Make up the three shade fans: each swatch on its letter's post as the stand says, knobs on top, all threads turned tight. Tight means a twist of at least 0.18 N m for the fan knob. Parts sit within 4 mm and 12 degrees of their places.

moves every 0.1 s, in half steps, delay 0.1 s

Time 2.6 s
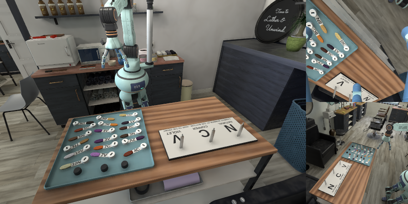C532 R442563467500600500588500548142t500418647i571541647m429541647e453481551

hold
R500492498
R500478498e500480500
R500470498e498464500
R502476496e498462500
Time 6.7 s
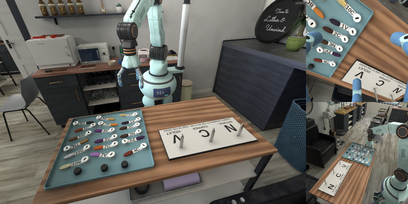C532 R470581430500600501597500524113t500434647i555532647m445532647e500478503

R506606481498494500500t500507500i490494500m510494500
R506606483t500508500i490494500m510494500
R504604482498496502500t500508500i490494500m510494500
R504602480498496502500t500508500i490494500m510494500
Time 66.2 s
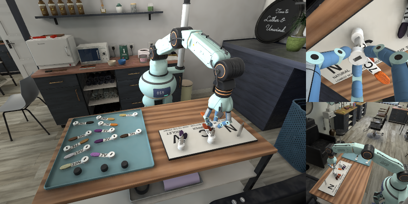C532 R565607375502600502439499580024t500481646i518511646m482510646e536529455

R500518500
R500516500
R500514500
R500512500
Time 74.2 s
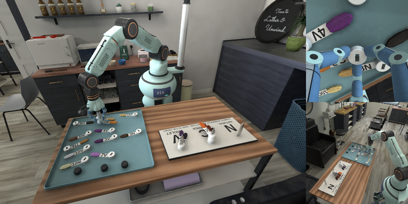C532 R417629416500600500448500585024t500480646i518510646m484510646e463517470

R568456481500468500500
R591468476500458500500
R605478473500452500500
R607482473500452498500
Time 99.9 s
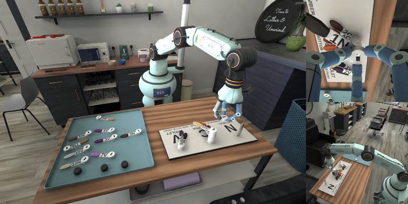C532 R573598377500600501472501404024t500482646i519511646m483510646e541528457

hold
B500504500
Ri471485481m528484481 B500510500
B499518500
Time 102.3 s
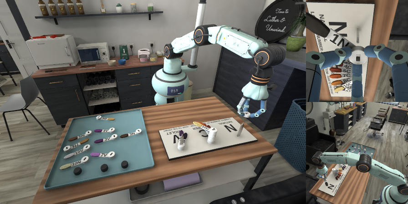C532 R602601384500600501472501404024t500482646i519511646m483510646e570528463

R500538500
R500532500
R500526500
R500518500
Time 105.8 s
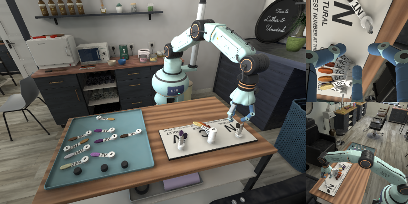C532 R590606385500600500499500400041t500472647i525514646m475515647e565522465

R388498510500470500500
R390500510500470502500
R390500510500470502500
R388500510500470500500
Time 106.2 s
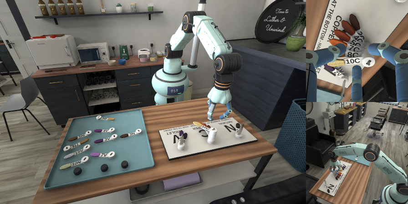C532 R566605388500600500522500403041t500472647i525514646m475514647e553513467

R388502510502470500500
R388508510502470502500
R390514508500470502500
R390518508500468502500
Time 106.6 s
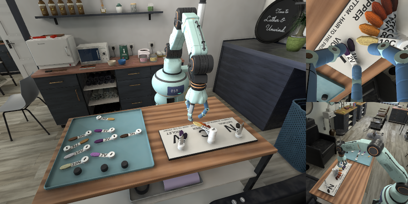C532 R541607390500600501544500410041t500472647i525514646m475514647e542508469

R392524510500468500500
R394532509500470500500
R394536509500470502500
R396536509500470502500
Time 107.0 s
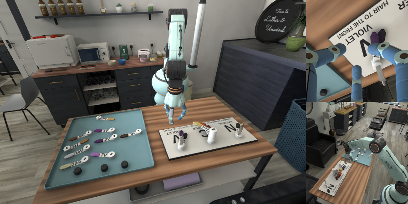C532 R518612392501600500563500423041t500472647i525514646m475514647e531509469

R394536511500470500500
R396536511500470500500
R396536509500470502500
R401534507500470502500
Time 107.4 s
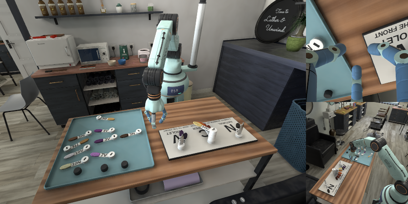C532 R495620395501600501579500439041t500472647i525514646m475514647e519514467

R407534508500472502500
R427526506500478502500
R445518504500484500500
R472508503
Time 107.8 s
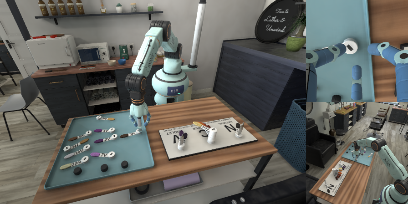C532 R477627397500600501589500455041t500472647i525514646m475514647e509521466

hold
R500500500500500502500
hold
R502502500t500501500m501500500
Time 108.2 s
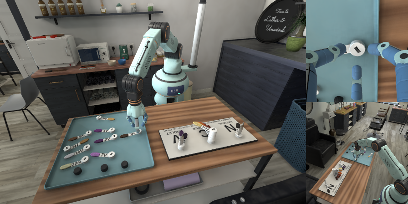C532 R474627397500600501590500457041t500472647i525514646m475514647e507523466

R502514498t500505498i495497498m506497498
R502524498t500501500i499500500m501500500
R500528498i499500500
R500524498i501501501
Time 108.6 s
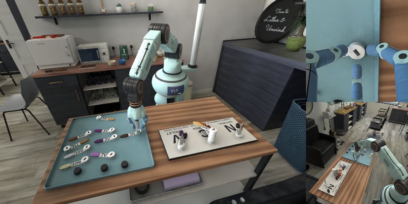C532 R475631397500600501590501457036t500474646i522513646m478513646e507524465

R500518500
R500512500
hold
hold
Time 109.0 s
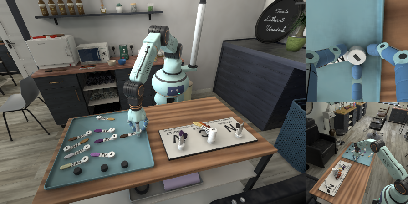C532 R475634397500600501590501457038t500473647i523514646m477514647e506527464

R500500500
hold
Rt500505500i496498500m504497500
hold
Rt500506500i496497500m504497500
Rt500506500i496497500m505498500
Rt500506500i496497500m505498500
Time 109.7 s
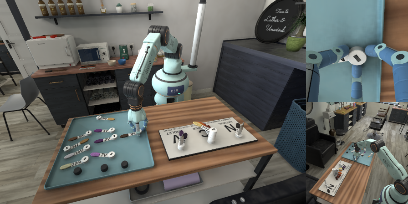C532 R475635397500600501590501457030t500478647i520512647m480511647e506527464

Rt500504498i495497498m506497498
Rt500513493i484490491m516490491
Rt500521488i474485482m526484482
R500496500t500523487i472484480m528483480
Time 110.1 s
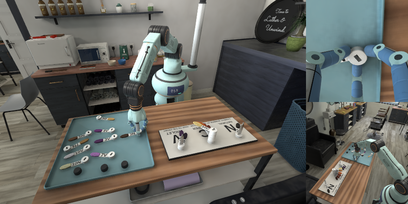C532 R475634397500600501590501457026t500480647i519511647m482511647e506527464

R500478500i472484482
R504458500i473485482m528484481
R518448498500510500500
R539444496500520500500
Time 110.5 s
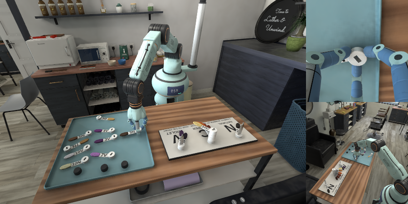C532 R475630397500600501590500457024t500481646i517510646m482510646e507524465

R567452495500532500500
R593458492500544500500
R608466490500550500500
R610472490500552500500
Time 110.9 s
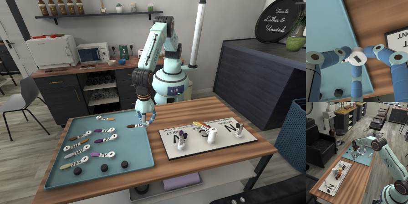C532 R488619395499600500578501437024t500481646i517510646m482510646e515516467

R608474492500552498500
R608474492500550498500
R606474491500550498500
R608474490500552498500
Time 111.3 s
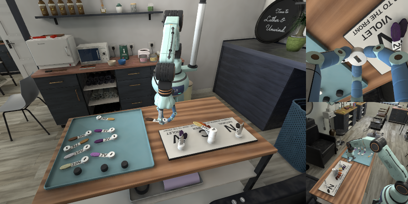C532 R512613393499600500548500412024t500481646i517510646m482510646e527510468

R608474490500550500500
R606474489500550500500
R608472490500552498500
R608474490500552498500
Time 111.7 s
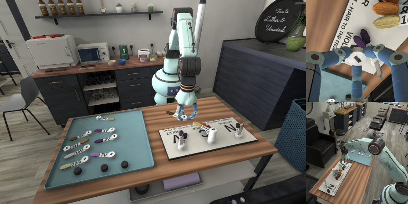C532 R536607390499600500512500401024t500481646i517510646m482510646e538508469

R608478490500550500500
R608480490500550500500
R612484490500552498500
R610488492500550498500
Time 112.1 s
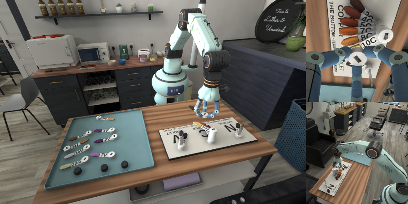C532 R560602388499600501474500404024t500481646i517510646m482510646e549510468

R612494490500550498500
R612498490500552500500
R608500490500550500500
R602500491498546500500
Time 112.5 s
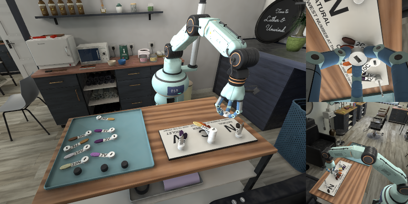C532 R584600385499600501439501420024t500481646i517510646m482510646e560518466

R579502492498536500500
R557500494500526498500
R528500497500514498500
hold
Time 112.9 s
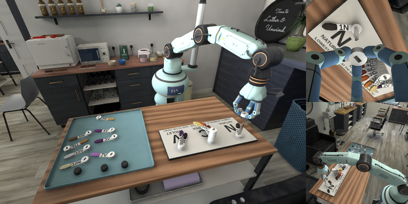C532 R602600384500600501420500440024t500481646i517510646m482510646e570529463

R500500500
R500500500
R500502500
R500516500
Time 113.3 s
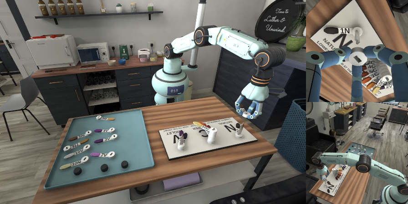C532 R603600384500600501419500442024t500481646i517510646m482510646e570529463

R502528500
R502534500t500521489i473486483m528484480
R500532502
R500528502
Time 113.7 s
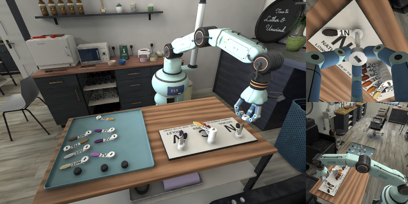C532 R603605384500600501419500442024t500481646i517510646m482510646e570531463

R500520500
R500516500
R500512500
R500512500
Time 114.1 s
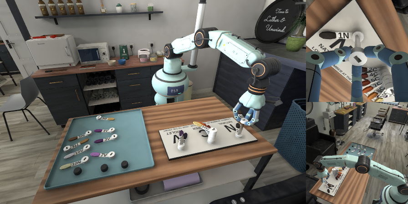C532 R603610384500600501419500442024t500481646i517511646m482510646e571532462

R500514500
R500516500
R500518500
R500528500
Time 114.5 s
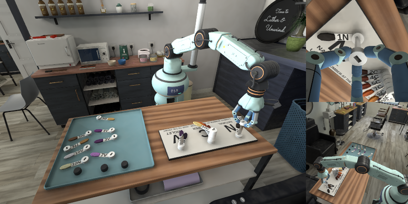C532 R603613384500600501419500442024t500481646i517511646m482510646e571533462

R500538500
R500542500
R500542502
R500544500
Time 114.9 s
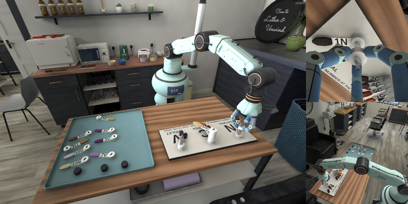C532 R603621384500600501419500442024t500481646i517511646m482510646e571536461

R500540500
R500530500
R500514500
hold
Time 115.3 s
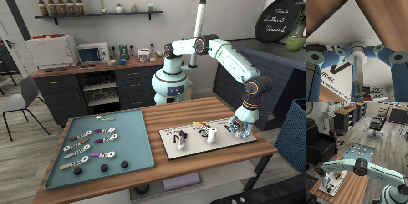C532 R603629384500600501419500442024t500481646i518511646m482510646e572540460

hold
Rt500516492i479488488m522488486
R500498500t500506498i492496497m508496497
Rt500499500i501500500m499500500
